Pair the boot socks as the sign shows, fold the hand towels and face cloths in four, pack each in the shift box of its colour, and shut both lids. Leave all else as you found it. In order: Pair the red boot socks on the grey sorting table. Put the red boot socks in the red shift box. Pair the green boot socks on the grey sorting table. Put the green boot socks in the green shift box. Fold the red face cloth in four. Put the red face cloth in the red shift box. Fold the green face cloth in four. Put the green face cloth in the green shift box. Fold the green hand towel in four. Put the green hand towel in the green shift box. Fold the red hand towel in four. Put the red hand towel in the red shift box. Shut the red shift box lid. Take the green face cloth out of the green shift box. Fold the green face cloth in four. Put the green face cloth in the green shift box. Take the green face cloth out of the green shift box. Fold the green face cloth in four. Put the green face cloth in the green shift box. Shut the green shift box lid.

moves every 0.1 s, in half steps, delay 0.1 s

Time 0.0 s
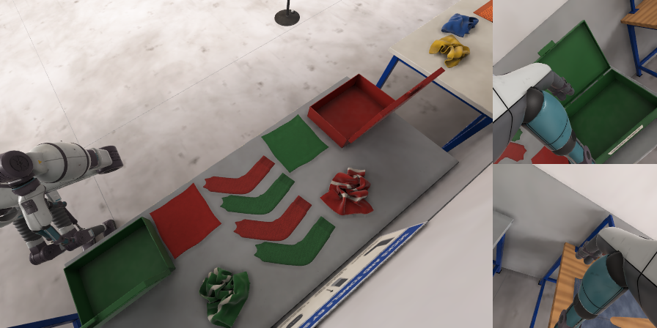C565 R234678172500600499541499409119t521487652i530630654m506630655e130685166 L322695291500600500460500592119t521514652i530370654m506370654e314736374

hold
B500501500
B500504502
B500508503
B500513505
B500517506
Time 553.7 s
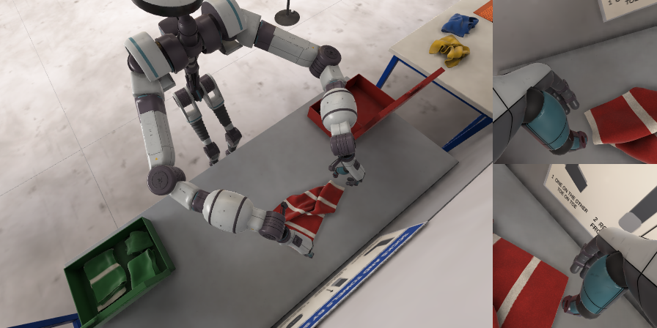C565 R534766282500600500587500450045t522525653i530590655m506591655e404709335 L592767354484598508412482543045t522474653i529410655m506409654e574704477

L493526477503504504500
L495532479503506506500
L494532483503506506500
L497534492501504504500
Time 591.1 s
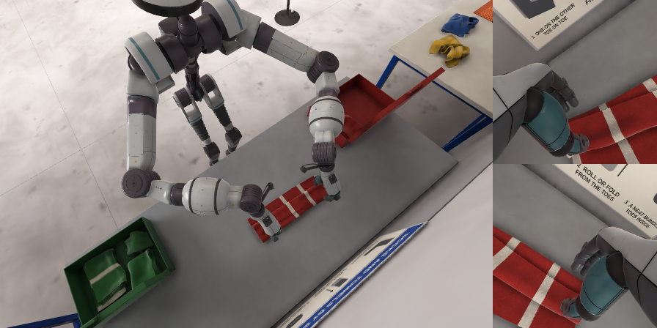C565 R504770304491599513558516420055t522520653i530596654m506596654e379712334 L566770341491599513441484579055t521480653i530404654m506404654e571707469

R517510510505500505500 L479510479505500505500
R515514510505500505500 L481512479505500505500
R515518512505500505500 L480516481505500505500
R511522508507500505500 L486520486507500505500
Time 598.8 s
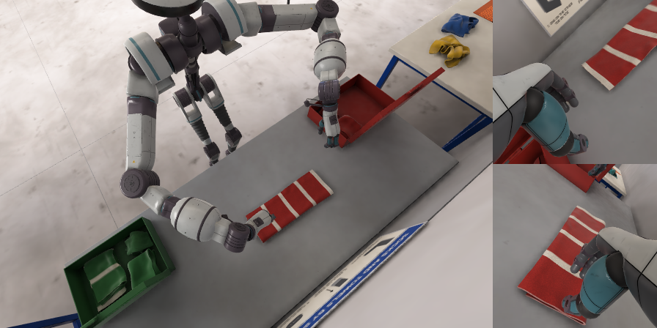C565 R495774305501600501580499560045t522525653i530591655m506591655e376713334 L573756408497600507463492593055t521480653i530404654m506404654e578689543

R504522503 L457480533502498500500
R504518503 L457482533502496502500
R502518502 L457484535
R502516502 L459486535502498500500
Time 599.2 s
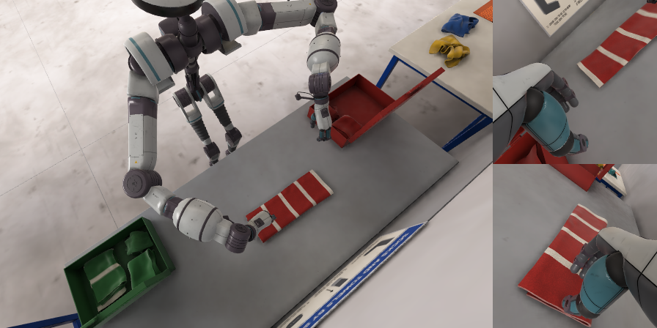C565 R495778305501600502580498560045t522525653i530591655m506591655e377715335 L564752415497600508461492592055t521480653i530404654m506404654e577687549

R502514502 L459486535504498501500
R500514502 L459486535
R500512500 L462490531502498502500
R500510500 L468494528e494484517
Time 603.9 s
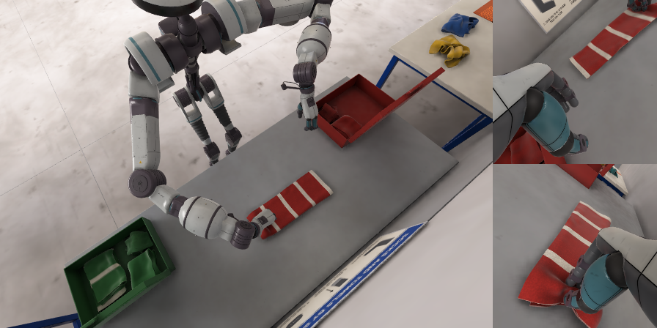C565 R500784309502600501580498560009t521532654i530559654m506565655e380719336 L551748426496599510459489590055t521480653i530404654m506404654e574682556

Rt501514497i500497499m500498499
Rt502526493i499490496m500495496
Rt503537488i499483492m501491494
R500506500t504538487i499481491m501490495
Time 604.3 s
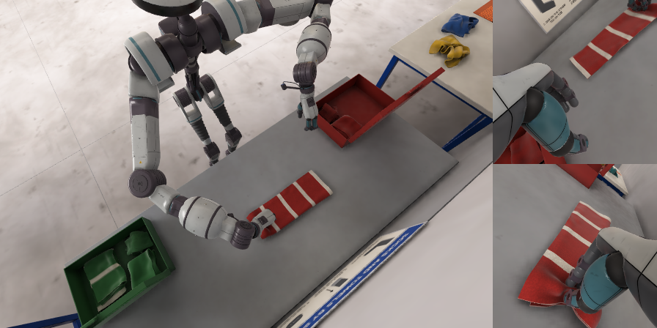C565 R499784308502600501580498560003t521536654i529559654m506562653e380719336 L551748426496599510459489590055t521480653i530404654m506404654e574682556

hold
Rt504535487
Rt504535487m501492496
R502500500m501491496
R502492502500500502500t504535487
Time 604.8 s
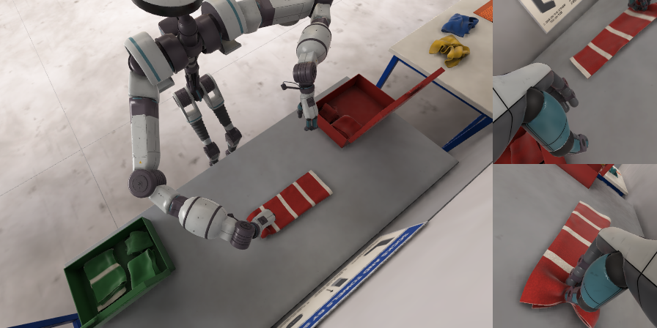C565 R499783308502600501580498559001t521539654i529560654m507561654e380719336 L551748426496599510459489590055t521480653i530404654m506404654e574682556

R504482503t504535487
R506472503m500491495
R505468505500500502500t504535487
R507468505
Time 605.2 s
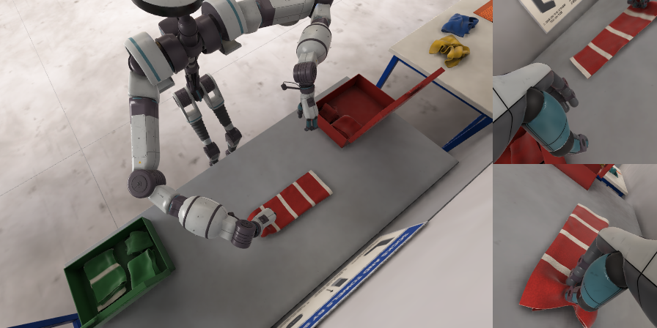C565 R500778309500600501580499559001t521539654i529560654m507561654e380716335 L551748426496599510459489590055t521480653i530404654m506404654e574682556

R509470505497500504500
R509470505
R511468508497500504500
R511472508497500504500
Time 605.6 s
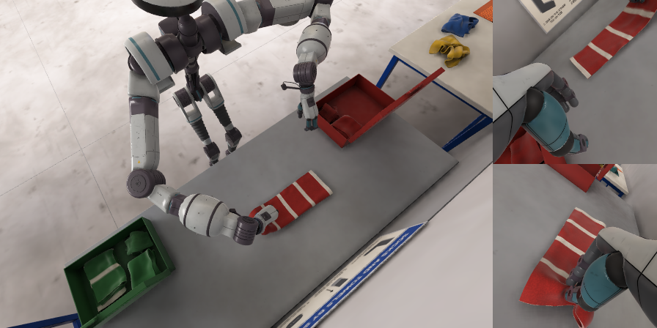C565 R502772310498600499581502559001t521539654i529560654m507561654e381713334 L551748426496599510459489590055t521480653i530404654m506404654e574682556

R513474510497500504500
R513478508
R511482506500500502500e509484493
R507488505500500502500
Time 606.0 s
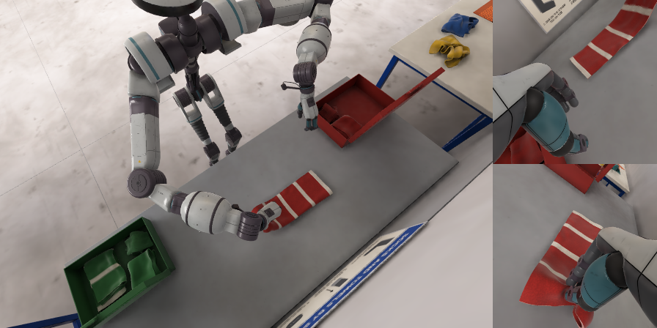C565 R505767312496600498581504559001t521539654i529560654m507561654e383711333 L551748426496599510459489590055t521480653i530404654m506404654e574682556

hold
hold
hold
hold
hold
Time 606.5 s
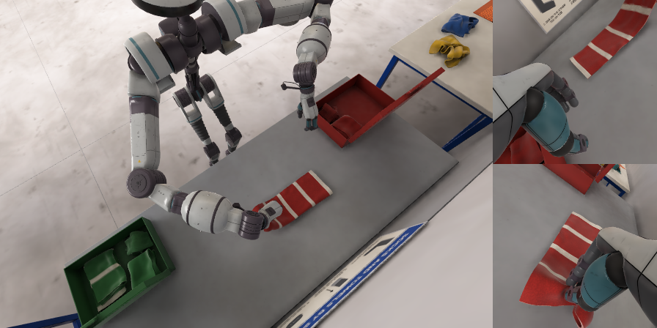C565 R505766312496600498581505559001t521539654i529560654m507561654e384710333 L551748426496599510459489590055t521480653i530404654m506404654e574682556

R506492503498500502500
R513482508497500504500
R522470515495500505500
R526468520495500505500
R531466522495498505500
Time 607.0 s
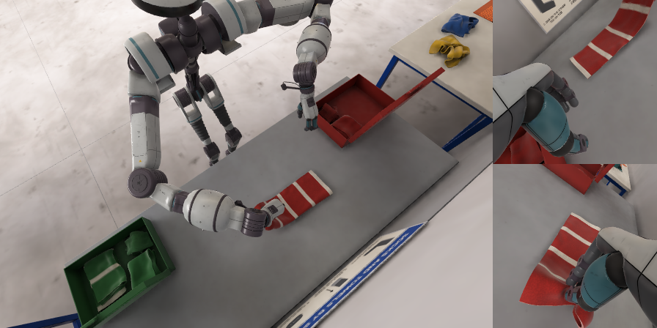C565 R508762314493600495580508559001t521539654i529560654m507560654e387707332 L551748426496599510459489590055t521480653i530404654m506404654e574682556

R533470525495498507500
R535472523495500507500
R537476525495500507500
R537482527495500505500
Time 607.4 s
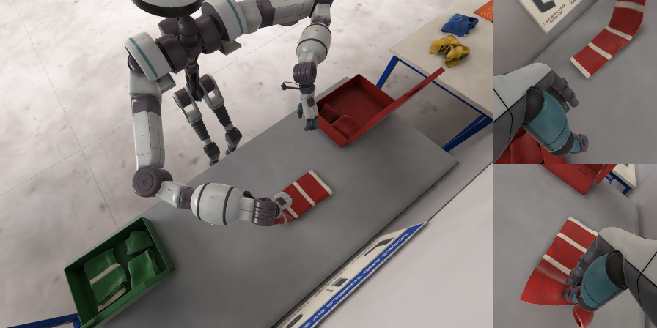C565 R515755319488599492580514559001t521539654i529560654m507560653e396704332 L551748426496599510459489590055t521480653i530404654m506404654e574682556

R539482527495500505500e540480501
R539486527495500505500
R541484528495500505500
R540492530495500507500
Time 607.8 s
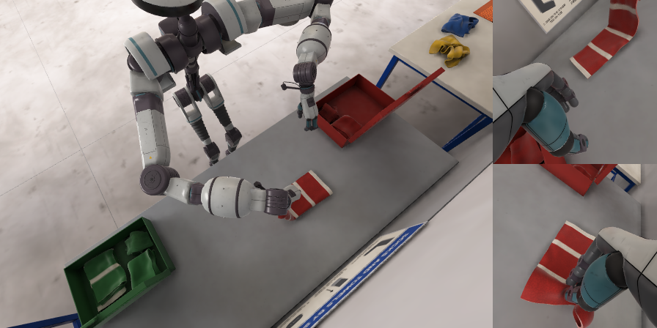C565 R523752325484598488579520558001t521539654i529560654m507560653e405700332 L551748426496599510459489590055t521480653i530404654m506404654e574682556

R543494528495500505500
R541498528495500505500
R541502528495500505500
R540506530495500505500
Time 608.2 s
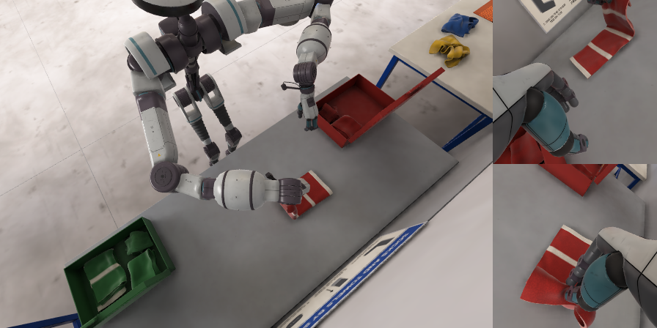C565 R532751331480597485578525557001t521539654i529560654m507560653e415699335 L551748426496599510459489590055t521480653i530404654m506404654e574682556

R541512528495500507500e549490514
R541514528495500507500e549490514
R541514528495500505500e548494516
R539518527495500505500
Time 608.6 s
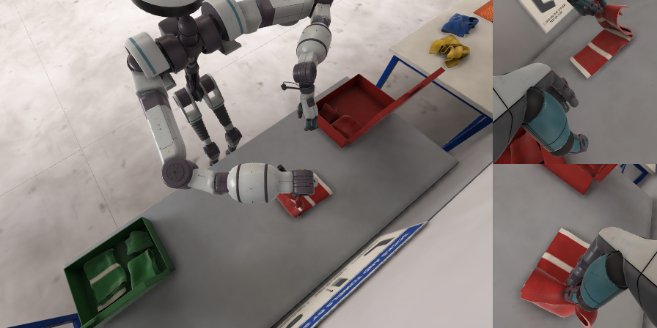C565 R540753337475595482577531556001t521539654i529560654m507560653e426697338 L551748426496599510459489590055t521480653i530404654m506404654e574683556

R537518525493500505500
R537522527495498505500
R537524525495498505500
R535526525495500505500
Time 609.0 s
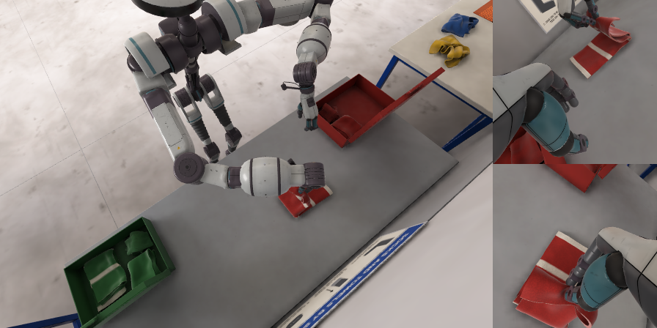C565 R548757342471593479575536556001t521539654i529560654m507560653e436698343 L551748426496599510459489590055t521480653i530404654m506404654e574682556

R533528525495500505500
R528528520496500503500
R524526515496500503500
R519520513
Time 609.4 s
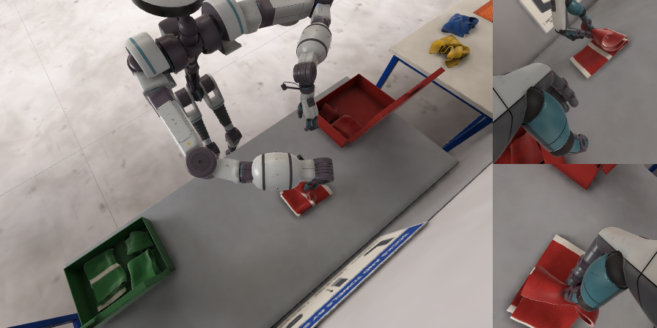C565 R554763346467591476573541554001t521539654i529560654m507560653e444699349 L552748426496599510459489590055t521480653i530404654m506404654e574682556

R513512510498500502500
R506506503
hold
hold
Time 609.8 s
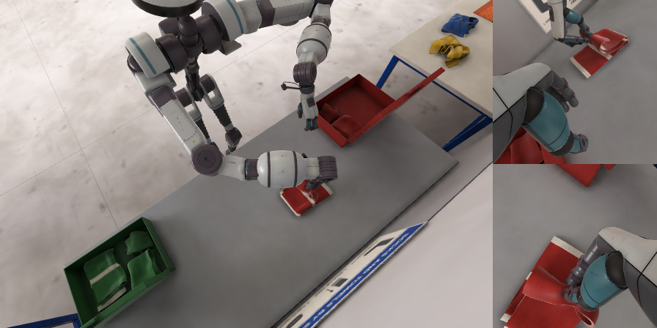C565 R557766348466591475573542554001t521539654i529560654m507560653e447700351 L551748426496599510459489590055t521480653i530404654m506404654e574682556

hold
hold
R503504504
R509510507498500502500
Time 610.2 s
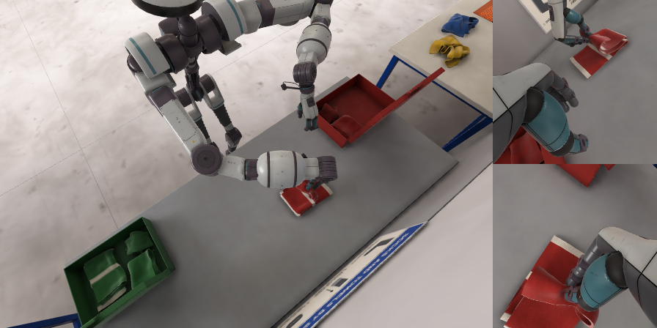C565 R557766348466591475573542554001t521539654i529560654m507560653e447700351 L551748426496599510459489590055t521480653i530404654m506404654e574682556

R513514510497500504500e522494515
R517516512497500504500
R519518513497500504500
R515524512
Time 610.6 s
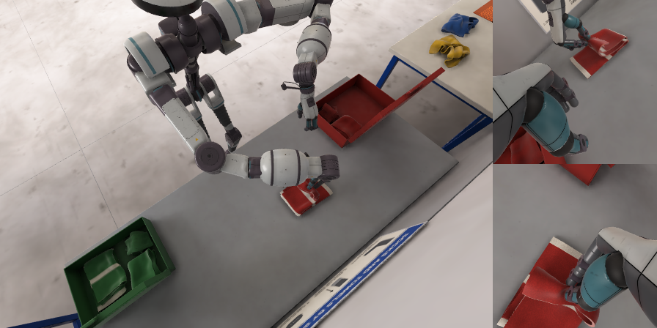C565 R560769350464589473572545553001t521539654i529560654m507560653e452700355 L551748426496599510459489590055t521480653i530404654m506404654e574682556

R515520510498498502500
R513520508497498504500
R515522512497500504500
R515522510496500503500
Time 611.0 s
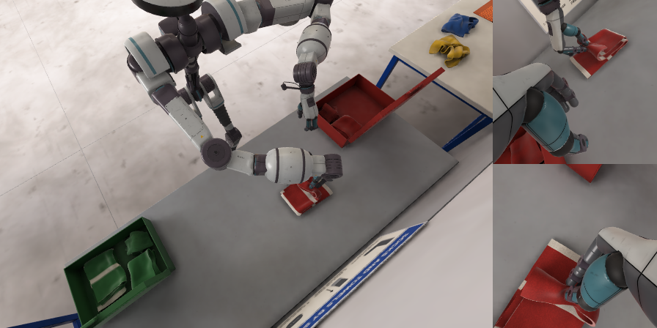C565 R562773352462588472570547553000t522539654i529560654m507560653e457701359 L551748426496599510459489590055t521480653i530404654m506404654e574682556

R511520508
R509518507498500502500
R506516503
R506510503498500502500
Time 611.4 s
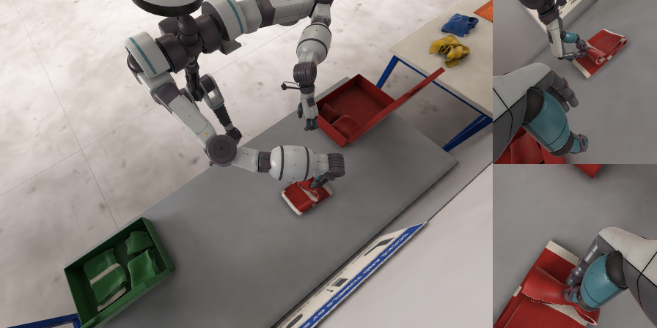C565 R565778354460587471570549552000t522539654i529560654m507559653e460702363 L551748426496599510459489590055t521480653i530404654m506404654e574682556

R502506500
hold
hold
hold
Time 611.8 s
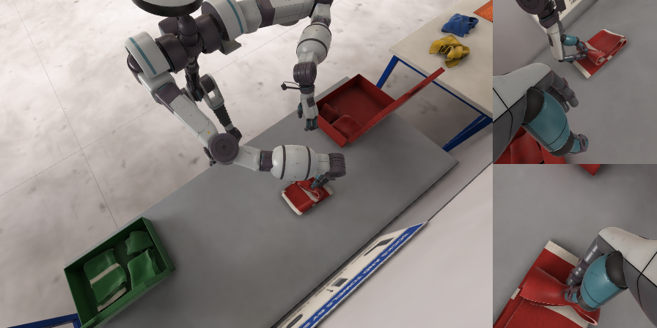C565 R565779354460586470570550551000t522539654i529560654m507559653e461702364 L551748426496599510459489590055t521480653i530404654m506404654e574682556

hold
R498492498502500498500i499480491
R495486495505500495500t502523492i500493496m499503499
R491480493507500491500t500500498i501517501m499517501
R491476493509500491500t499483500i500530502m499532502
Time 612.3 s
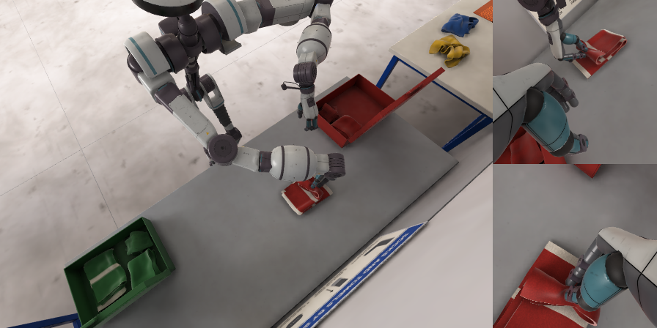C565 R565777353462588472571547552002t522540653i530561654m506562653e457703360 L552748426496599510459489590055t521480653i530404654m506404654e574682556

R491472491508500489500t500478500i500533500m500527501
R491472493508500489500t500479501i500524499e466494469
R489474492509500489500t500492500i500511499m500509500
R489472492509500489500i500502500
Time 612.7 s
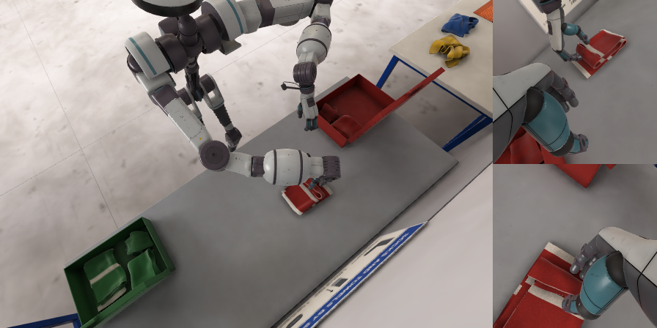C565 R563771352469592477574538555053t521520653i530595654m506592654e450702354 L551748426496599510459489590055t521480653i530404654m506404654e574682556

R489476492509500489500t500501500
R487476490507502491500
R489476491507502491500
R491480493507500493500
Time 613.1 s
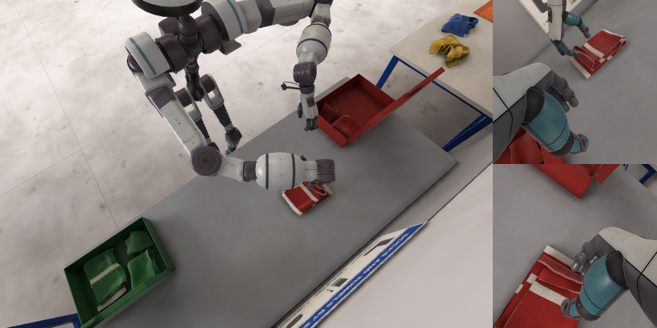C565 R561766350476596483577529557055t521520653i530596655m506596655e443703349 L551748426496599510459489590055t521480653i530404654m506404654e574682556

R493484495505500495500
R497490496503500496500
R498496498
hold
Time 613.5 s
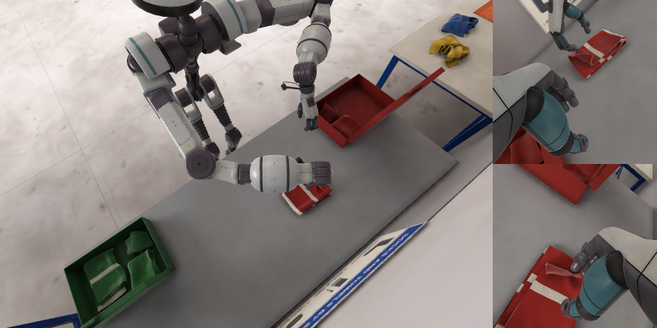C565 R560763350480597486578524558055t521520653i530596655m506596655e440703348 L551748426496599510459489590055t521480653i530404654m506404654e574682556

hold
hold
hold
R489498492505500495500
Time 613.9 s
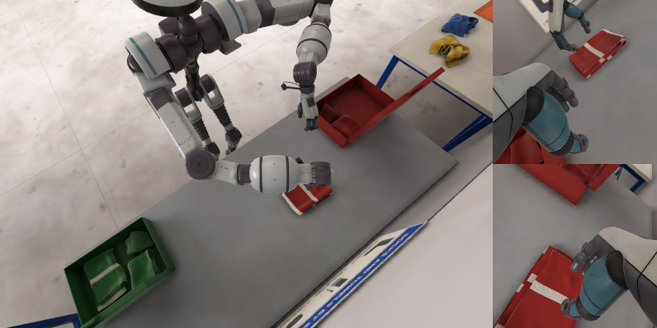C565 R560763350480597486578524558055t521520653i530596655m506596655e440703348 L551748426496599510459489590055t521480653i530404654m506404654e574682556

R476498485510500487500
R461500475513500481500
R454500470515500480500e421530471
R452498465517500478500
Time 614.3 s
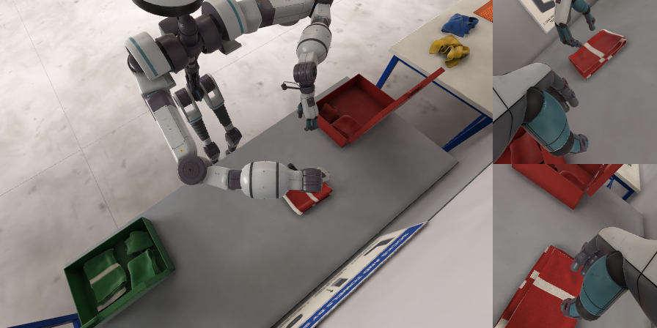C565 R553762345492599494580510559055t521520653i530596655m506596655e428709343 L551748426496599510459489590055t521480653i530404654m506404654e574682556

R452498467517500476500
R452500469517500476500
R452500469517500478500
R456500470515500480500
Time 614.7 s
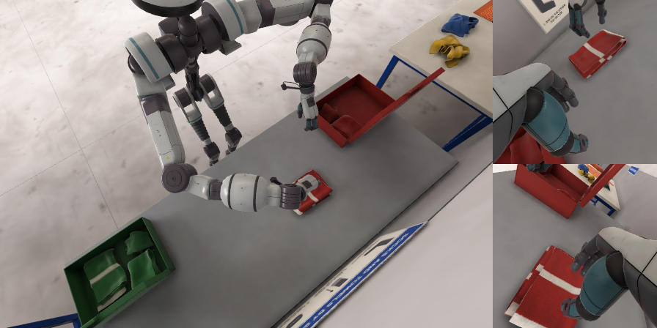C565 R544762339509599506580489559055t521520653i530596655m506596655e411717340 L551748426496599510459489590055t521480653i530404654m506404654e574682556

R461500473514500484500
R472500482512500487500
R483502490507500491500e474510501
R491502495
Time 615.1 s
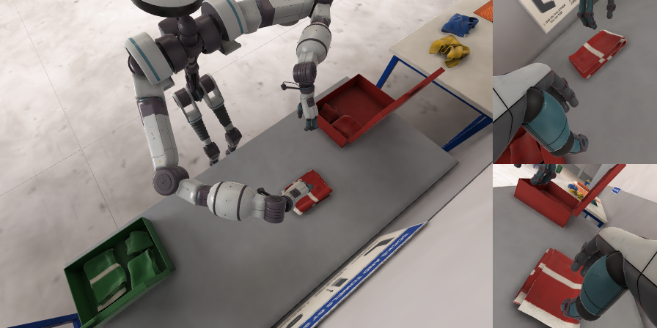C565 R538762335519597514578476558055t521520653i530596655m506596655e402722340 L551748426496599510459489590055t521480653i530404654m506404654e574682556

hold
hold
hold
R498508498502500498500
R494518497
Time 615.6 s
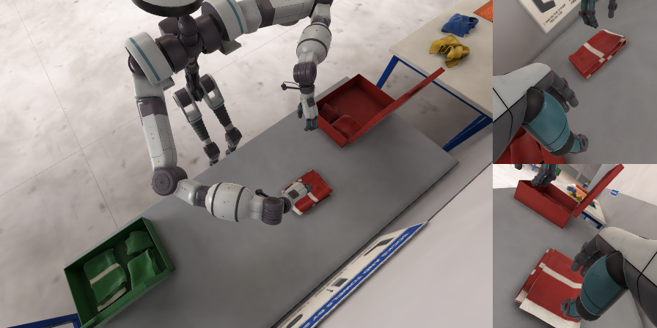C565 R537762335520597515578475558055t521520653i530596655m506596655e401722340 L551748426496599510459489590055t521480653i530404654m506404654e574682556

R491532495503500496500
R489536492503500496500
R489540494504500497500
R492538497503500494500
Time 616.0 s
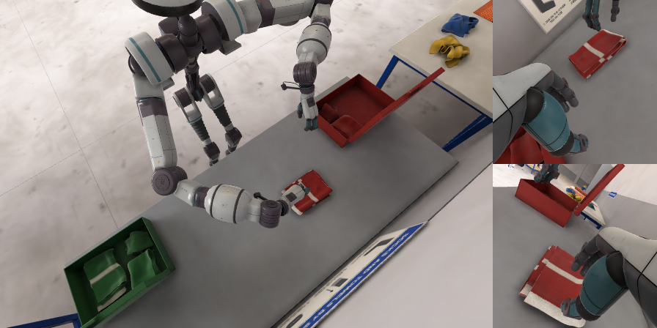C565 R535769334522596518577472557055t521520653i530596655m506596655e399727342 L551748426496599510459489590055t521480653i530404654m506404654e574682556

R496540497503500496500
R498542500502502498500
R500536500
R500532500
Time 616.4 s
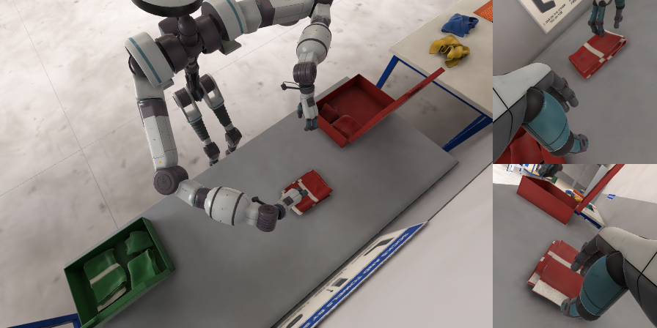C565 R535777334524595519577469556055t521520653i530596655m506596655e399731345 L551748426496599510459489590055t521480653i530404654m506404654e574682556

R502524500e502504502
R502518502
hold
hold
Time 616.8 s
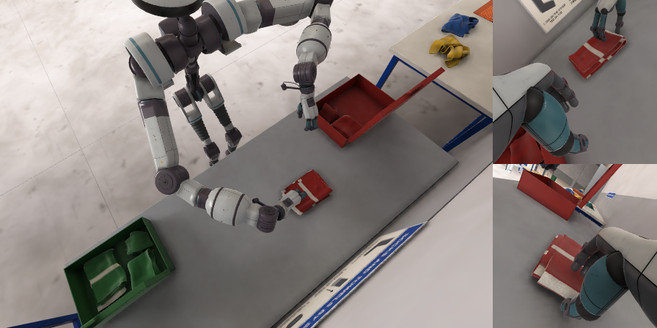C565 R535782334524595519577469556055t521520653i530596655m506596655e400732345 L551748426496599510459489590055t521480653i530404654m506404654e574682556

hold
hold
R500502500
R500504500
R502504500
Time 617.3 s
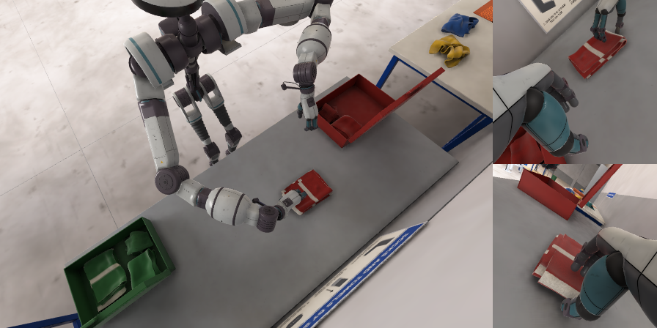C565 R535782334524595519577469556055t521520653i530596655m506596655e400732345 L551748426496599510459489590055t521480653i530404654m506404654e574682556

R502502500
hold
R500504500
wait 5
R502502502t500503500i500496500m500496500
R504502503t500505500i500494500m500495500
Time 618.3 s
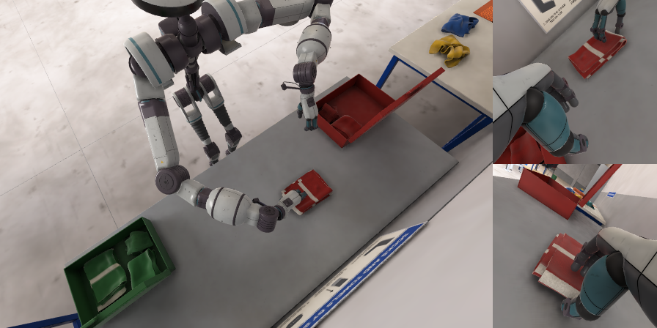C565 R535782334524595518577470556054t521521653i530595655m506595655e400732345 L551748426496599510459489590055t521480653i530404654m506404654e574682556

R506502503m500495500
R506502503500500498500t500504500i500494500m500495500
R505500505t500504500i500494500m500495500
R503500504t500504500i500494500m500495500
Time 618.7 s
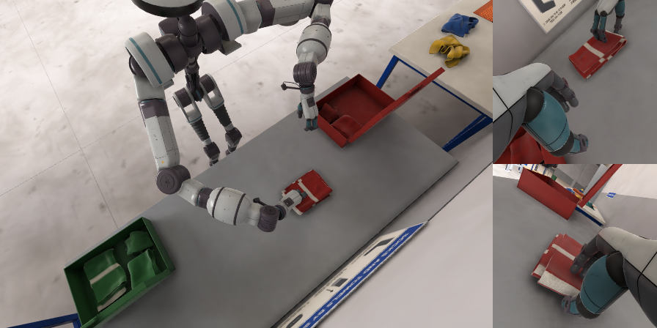C565 R536782335525595519577469556041t522526653i530587655m506588655e400733346 L551748426496599510459489590055t521480653i530404654m506404654e574682556

R503502504t500504500i500494500m500495500
R506502503t500504500i500494500m500495500
R506502503t500504500i500494500m500495500
R506504503t500504500i500494500m500495500
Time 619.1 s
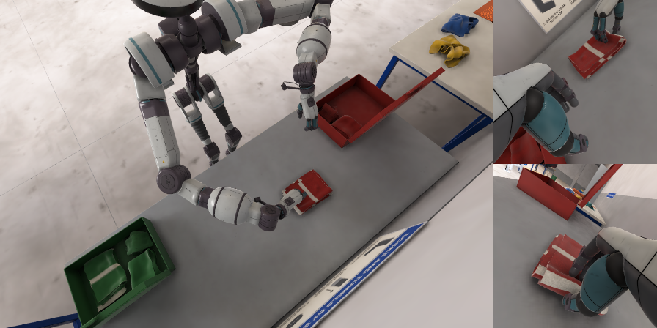C565 R537783336525595519577469556030t522530653i530580655m506582655e401733346 L551748426496599510459489590055t521480653i530404654m506404654e574682556

R506506503t499505500i500494500m500495500
R505506505t499505500i500493500m500495500
R504504503t500505500i500493500m500494500
R504504503t500506500i500492499m500494500
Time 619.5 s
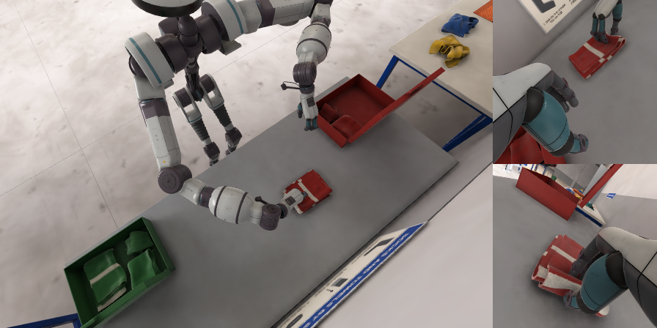C565 R538783336525595519577469556021t521534654i530574656m506577655e402733347 L551748426496599510459489590055t521480653i530404654m506404654e574682556

R504504503t500507500i500491499m500494500
R504504503t500507499i500491499m500494499
Rt500503499i500497499m500494499
R500504500m500494499
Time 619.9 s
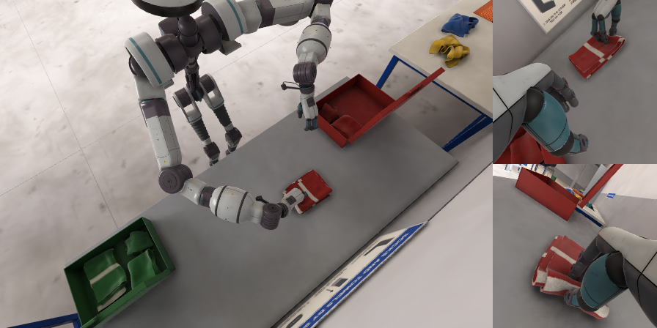C565 R539783337525595519577469556014t521535654i530569656m506571655e403734347 L551748426496599510459489590055t521480653i530404654m506404654e574682556

Rm500494500
Rm500494499
Rt501505499i500497499m500498499
Rt502516496i499490497m500495497
Rt503528491i499483493m501491495
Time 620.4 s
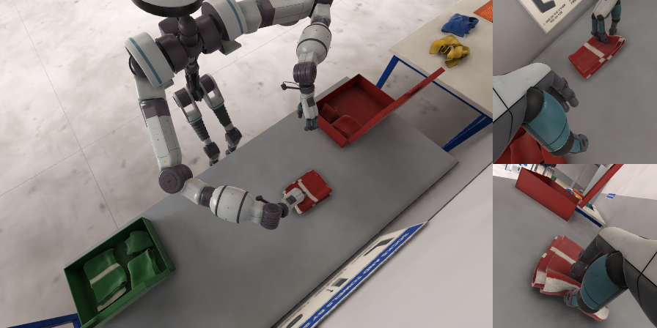C565 R539783337525595519577469556012t521536654i530569655m505569655e403734347 L551748426496599510459489590055t521480653i530404654m506404654e574682556

Rt504535487i499478490m501488494
hold
Ri498480491
hold
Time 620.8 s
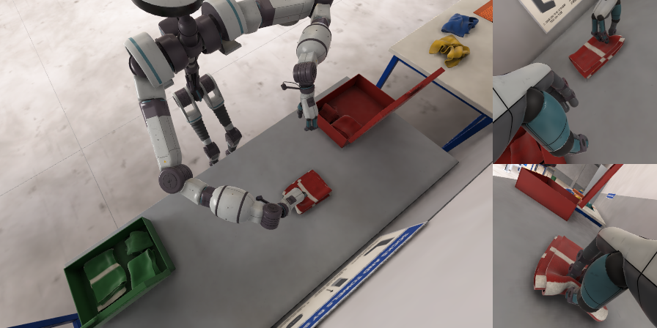C565 R539783337525595519577468556006t521540653i532566654m506566654e403734347 L551748426496599510459489590055t521480653i530404654m506404654e574682556

Rt504531488
Rt505531488i500479491
Rm501489495
Rt506532488
